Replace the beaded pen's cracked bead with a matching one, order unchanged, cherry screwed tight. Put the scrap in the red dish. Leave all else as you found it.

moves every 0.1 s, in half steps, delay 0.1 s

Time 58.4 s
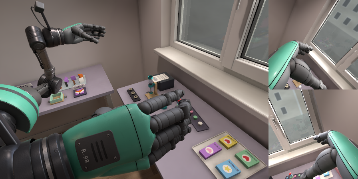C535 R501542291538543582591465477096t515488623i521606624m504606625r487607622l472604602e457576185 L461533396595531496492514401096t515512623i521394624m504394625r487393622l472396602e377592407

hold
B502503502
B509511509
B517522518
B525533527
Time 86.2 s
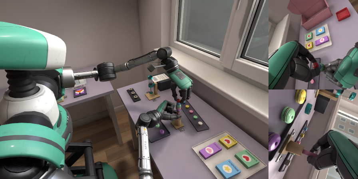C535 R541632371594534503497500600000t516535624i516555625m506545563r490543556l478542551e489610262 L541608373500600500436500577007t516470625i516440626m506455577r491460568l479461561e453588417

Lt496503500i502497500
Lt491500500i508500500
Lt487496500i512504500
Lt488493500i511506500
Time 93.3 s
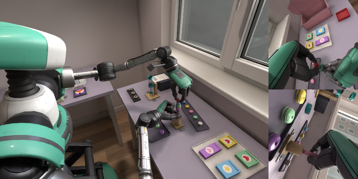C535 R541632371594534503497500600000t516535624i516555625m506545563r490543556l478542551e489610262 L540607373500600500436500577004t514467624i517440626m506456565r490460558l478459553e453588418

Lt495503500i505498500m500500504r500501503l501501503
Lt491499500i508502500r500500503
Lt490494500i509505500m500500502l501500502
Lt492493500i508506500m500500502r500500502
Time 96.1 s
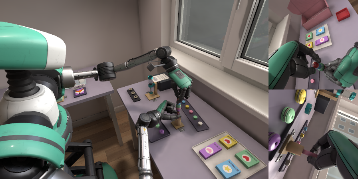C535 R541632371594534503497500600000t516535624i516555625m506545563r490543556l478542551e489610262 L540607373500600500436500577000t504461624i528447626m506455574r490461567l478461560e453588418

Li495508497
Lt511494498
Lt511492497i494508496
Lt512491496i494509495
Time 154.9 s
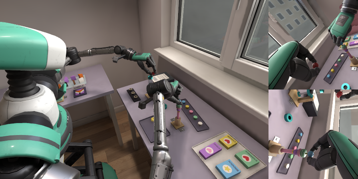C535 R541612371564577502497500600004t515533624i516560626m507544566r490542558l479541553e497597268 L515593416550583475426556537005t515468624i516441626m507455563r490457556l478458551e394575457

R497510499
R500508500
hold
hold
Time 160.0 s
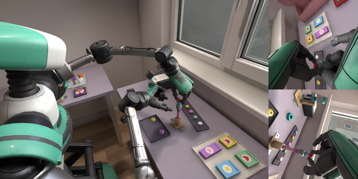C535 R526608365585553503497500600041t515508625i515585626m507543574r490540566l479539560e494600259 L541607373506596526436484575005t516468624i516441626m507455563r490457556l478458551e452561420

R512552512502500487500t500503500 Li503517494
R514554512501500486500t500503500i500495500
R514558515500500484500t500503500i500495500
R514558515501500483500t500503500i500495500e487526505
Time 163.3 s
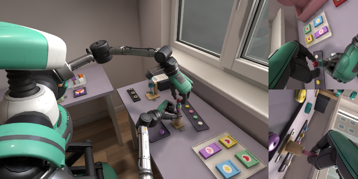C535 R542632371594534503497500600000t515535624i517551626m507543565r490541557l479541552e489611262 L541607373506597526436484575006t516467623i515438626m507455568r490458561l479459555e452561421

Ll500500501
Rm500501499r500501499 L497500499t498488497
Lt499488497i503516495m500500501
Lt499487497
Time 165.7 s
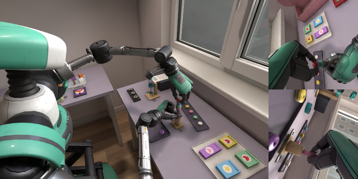C535 R542632371594534503497500600000t515535624i517552626m507545563r490542556l478542551e489611262 L540607372506597525436484575004t513466624i515439626m507455570r490458562l479459556e452561421

hold
Lt500487496
Li503515495
hold
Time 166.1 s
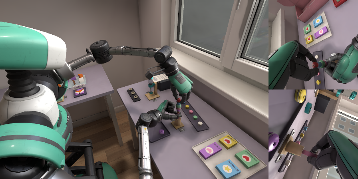C535 R542632371594534503497500600000t515535624i517552626m507545563r490542556l478542551e489611262 L540607373506597525436484575004t512466624i516439627m507455570r490458562l479459556e452561421

Lt500502500i501501499
Lt501505500i501497499
Lt501505500i500497499
Lt501504500
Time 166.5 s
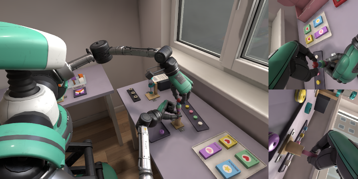C535 R542632371594534503497500600000t515535624i517551626m507545563r490542556l478542551e489611262 L540607373506597526436484575008t512469624i519437626m507455570r490458562l479459556e452561421

Lt503502500i498500500
Lt504501500i497500500
Li497500500
Lt502496499i499505499
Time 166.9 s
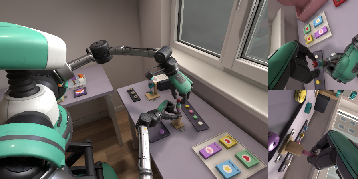C535 R542632371594534503497500600000t515535624i517551626m507545563r490542556l478542551e489611262 L540607373506596526436484575012t515472624i517435626m507455570r490458562l479459556e452561421

Lt501489498i501511498
Lt501484497i502516497
Lt497487497i502516496
hold
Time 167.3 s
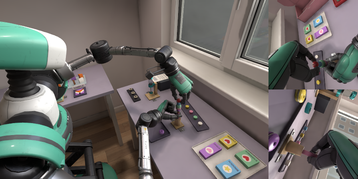C535 R542632371594534503497500600000t515535624i517552626m507545563r490542556l478542551e489611262 L540607373506597526436484575004t516466624i516438626m507455570r490458562l479459556e452561421

Rt503518494i503482493l500500499
Li503515495
hold
R498500497
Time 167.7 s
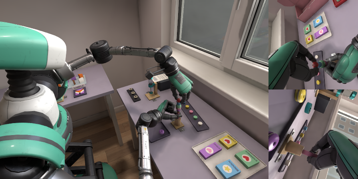C535 R542632371594534503497500600000t516535624i518552626m507545563r490542556l478542551e489611262 L540607373506597525436484575004t513466624i516439626m507455570r490458562l479459556e452561421

hold
hold
hold
Lt504488497
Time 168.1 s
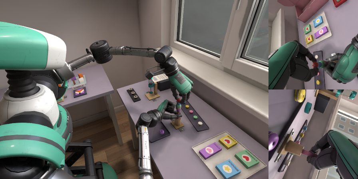C535 R542632371594534503497500600000t516535624i519552626m507545563r490542556l478542551e489611262 L540607373506597525436484575004t513466624i516439626m507455570r490458562l479459556e452561421

Lt503495498i500508497
Lt502503500i499499499
Lt501505500i500497500
hold
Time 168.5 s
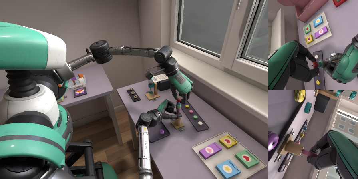C535 R542632371594534503497500600000t516535624i519552626m507545563r490542556l478542551e489611262 L540607373506597526436484575008t515469624i516437626m507455570r490458562l479459556e452561421

hold
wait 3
Li499500499m499501504r500501502l500500501
Lr500502504l500502503
hold
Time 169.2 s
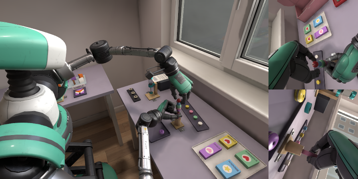C535 R542632371594534503497500600000t516535624i519552626m507545563r490542556l478542551e489611262 L540607373506596526436484575011t515471624i516435626m506456572r490459564l478460556e452561421

L500498500491500501500i499500500l500501503
L503498501480500505500
Rt503518493r500501500 L504500502472500507500
L501500502472500507500
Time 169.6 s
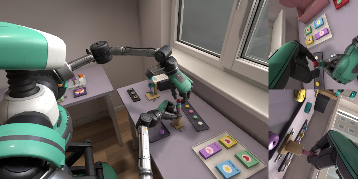C535 R542632371594534503497500600000t517535624i519552626m507545563r490542556l478542551e489611262 L541607373504598517436489576011t515471624i515435626m506456574r490460566l478461560e452564422

L501500502475500505500
L501500502481500504500
L500500500488500503500
hold
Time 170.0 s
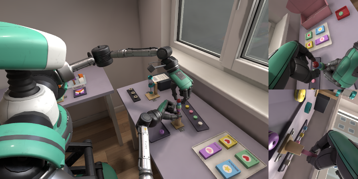C535 R542632371594534503497500600000t517535624i519552626m507545563r490543556l478542551e489611262 L541607372500600501436499577011t515471624i515435626m506456574r490460566l478461560e451568424

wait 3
L499498498
L498498497
hold
hold
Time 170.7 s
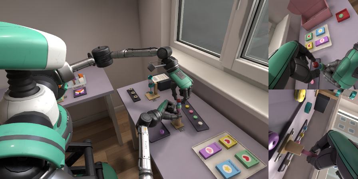C535 R542632371594534503497500600000t517535624i519552626m507545563r490543556l478542551e489611262 L541607372500600500436500577011t515471624i515435626m506456574r490460566l478461560e451568424

hold
Lt500497501i500505500
Lt500496501i501506500
Lt500496500i501506500
Lt500497500i500502500
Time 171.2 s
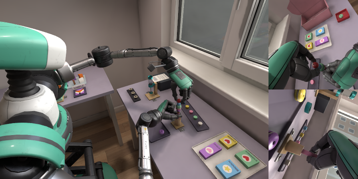C535 R542632371594534503497500600000t517535624i519552626m507545563r490543556l478542551e489611262 L541607372500600500436500577007t515469625i516439626m506456574r490460566l478461560e451568424

Lt501493498i501507498r500500499l501500499
Lt501487496i502513495m500500497r500500497l501500497
Lt502482494i503518493
Lm500500497r500500497l501500497
Lt502482494m500500497r500500497l501500497
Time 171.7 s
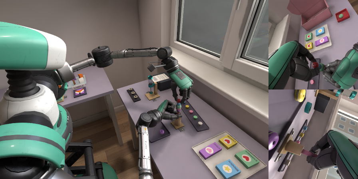C535 R542632371594534503497500600000t517535624i519552626m507545563r490543556l478542551e489611262 L541607372500600500436500577004t515467624i516441625m506456571r491460564l479461557e451568424

Lm500500497
Lm500500497r500500497l500500498
Lm500500497r499500497l500500498
hold
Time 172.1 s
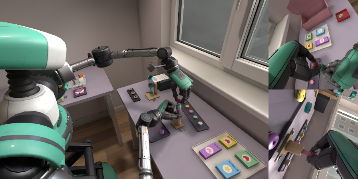C535 R542632371594534503497500600000t517535624i519552626m507545563r490543556l478542551e489611262 L541607372500600500436500577004t515467624i516441625m506455568r491460560l479461554e451568424

Lm500500497r500499497l500499498
hold
Lm500500497
Rt503518494
L498496501r499499499l500499499
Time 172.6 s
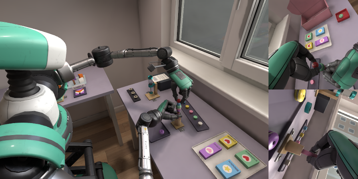C535 R542632371594534503497500600000t517535624i519552626m507545563r490543556l478542551e489611262 L541607372500600500436500577004t515467624i516441625m506455563r491459557l479460552e451568424

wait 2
L499496498r500498499l500499500
hold
Lt501488496i502512496r500500501
Lt501498499i501502499m500500502l500501501
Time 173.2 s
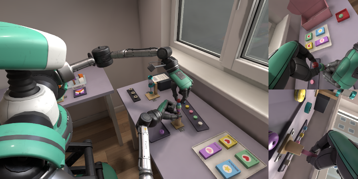C535 R542632371594534503497500600000t517535624i519551626m507545563r490543556l478542551e489611262 L541607372500600500436500577005t515467624i516440625m506455563r490458556l478458551e451568424

Lt500505500i500495500r500502502l500501502
Lm500500503r500501502l501501502
Li499497500r500501503l501501502
Lt501501500m500500502
Lm500500502r500500502l500500502
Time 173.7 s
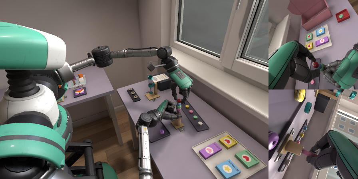C535 R542632371594534503497500600000t517535624i519551626m507545563r490543556l478542551e489611262 L541607372500600500436500577011t515472624i515436625m506455566r490459559l479460554e451568424

Lt501498500i500502500
Lt501492499i501508499m500500502r500500501
Lt501486497i502514497r500500501
Lt500485496i502516496
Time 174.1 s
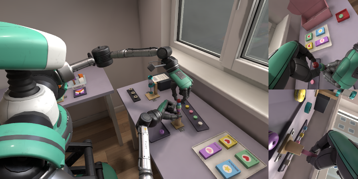C535 R542632371594534503497500600000t517535624i519551626m507545563r490543556l478542551e489611262 L541607372500600500436500577005t516468624i516439625m506456569r490459561l478460555e451568424

Lt497487497
Li503515495m500500501r500500501l501500501
Lt498486496
Lt499485496i504515495
